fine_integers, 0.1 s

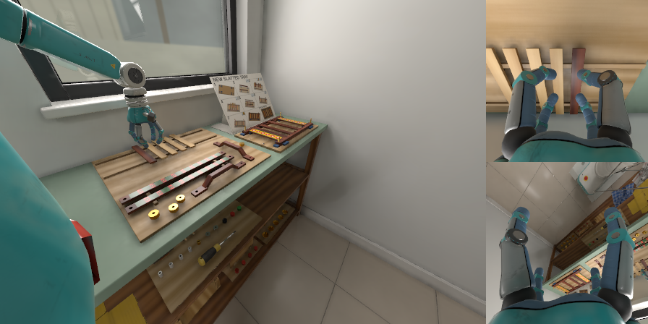R 444 -61 394, 0 0 -100, 0 100 0, 126, tips 0 -73 123, 72 0 123, 0 72 123, -72 0 123. L 320 680 82, -1 0 -100, -70 -71 0, 46, tips 0 29 123, 30 0 123, 0 -30 123, -30 0 123. Base. Head 42 32. Camera 143 60 331, 63 57 -53, 67 -74 0
44397,-6102,39429,-1,-31397,-6,12610,0,-7257,12321,7238,0,12328,0,7238,12328,-7238,0,12328,31998,67973,8174,-29063,11925,161,4564,0,2932,12346,2977,0,12310,0,-2972,12306,-2968,0,12285,0,0,0,7307,5564

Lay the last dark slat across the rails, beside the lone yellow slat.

44436,-6107,39413,-2,-31409,-3,12610,0,-7253,12323,7235,0,12329,0,7235,12329,-7235,0,12329,29936,69950,6643,-29074,11930,181,4566,0,3018,12305,2968,0,12315,0,-3048,12314,-2957,0,12290,-27,0,0,7298,5561
